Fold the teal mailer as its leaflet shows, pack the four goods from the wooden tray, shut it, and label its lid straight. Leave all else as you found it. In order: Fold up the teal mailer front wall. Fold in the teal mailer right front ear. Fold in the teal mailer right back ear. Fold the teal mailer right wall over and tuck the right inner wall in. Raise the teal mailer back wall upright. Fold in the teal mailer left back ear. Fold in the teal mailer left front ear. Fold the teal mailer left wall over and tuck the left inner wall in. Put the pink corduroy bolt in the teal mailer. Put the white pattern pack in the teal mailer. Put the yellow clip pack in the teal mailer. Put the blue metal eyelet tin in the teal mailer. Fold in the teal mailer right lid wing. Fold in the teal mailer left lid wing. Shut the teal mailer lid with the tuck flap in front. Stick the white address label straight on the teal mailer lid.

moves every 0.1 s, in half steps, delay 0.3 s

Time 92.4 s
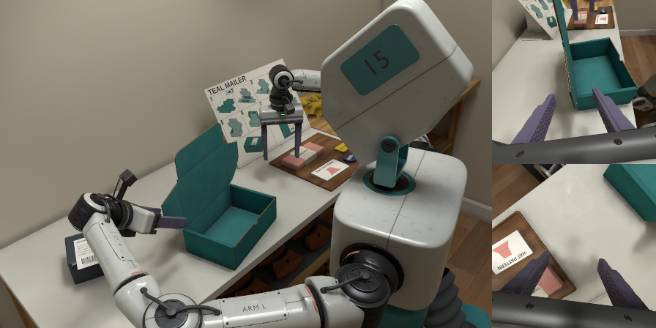C532 R520677547500600499400499496090e592625554 L446665461540561568586500450070e465638357

R535508555500536500500 L533500555500498500460
R535508553500536500500 L521500532500498500460
R533506553500536500500e528502500 L505500510502500500460
R533506553502536500500
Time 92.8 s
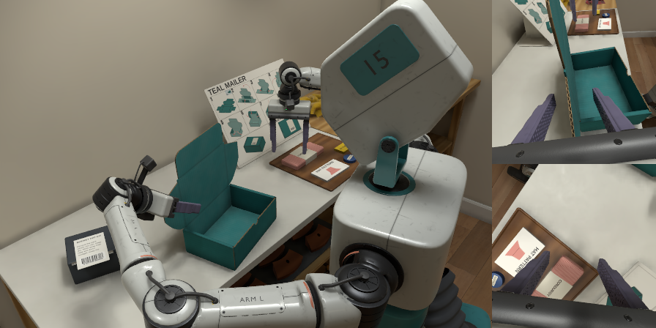C532 R528679559500600500403500524090e600628555 L453665474539562568587500450070e464638364

R533506553502536500500
R535508553500536500500 L500500500498500500460
R530508550500534500500 L500500500498500500471
R519504530500520500500 L500500500500500500500
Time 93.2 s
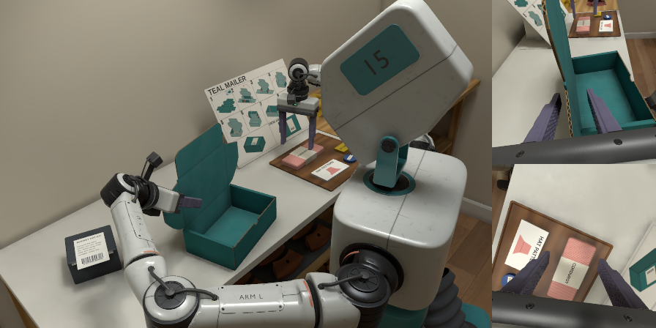C532 R535680571500600500414500550090e606630555 L455665477539561569587500450038e464638366

hold
R500500500502500500500
hold
hold
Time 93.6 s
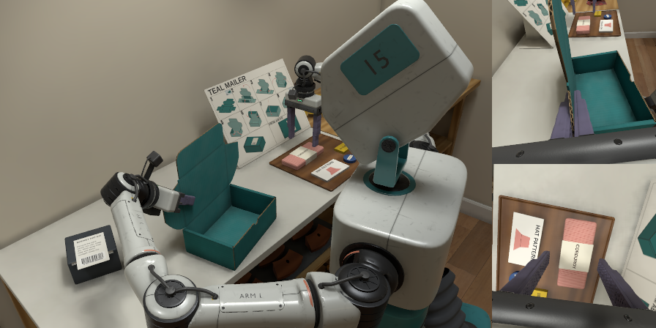C532 R541681580499600499425500567090e610631555 L455665477539562568587500450003e464638366

hold
R501526508500500500497
R503554516
R505566512
R502562504
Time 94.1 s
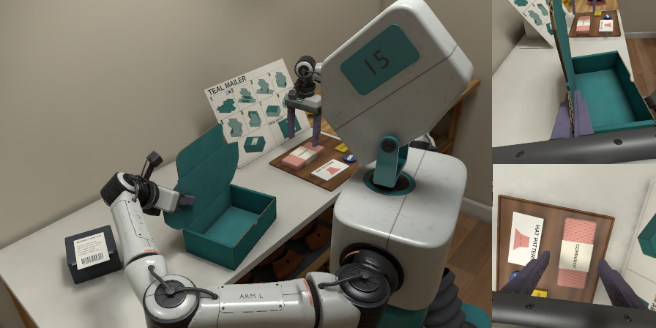C532 R541681579499600500425500566090e610632555 L455665477539562568587500450003e464638366

R500548500500500500497
R500532500
R500516500500500500497
hold
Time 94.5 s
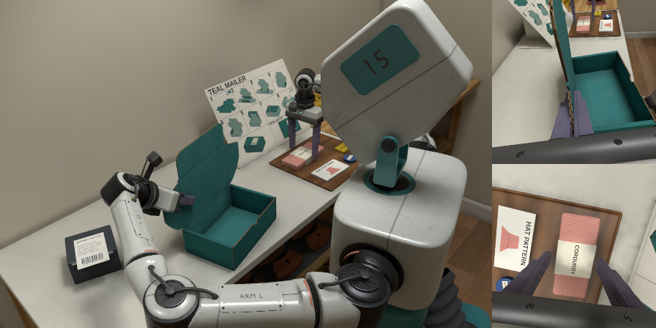C532 R541694582500600500425500566087e611636556 L455665477539562568587500450003e464638366

hold
R500500500500500500497
hold
R500500500500500500497
